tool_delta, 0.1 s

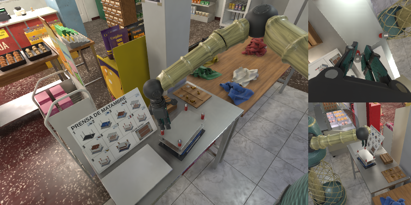R 4 663 536, 18 98 -2, -6 -1 -100, 21. Base. Camera 1722, -5 69 73, 100 8 0

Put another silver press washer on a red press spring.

R498500509500499500494 B500500500
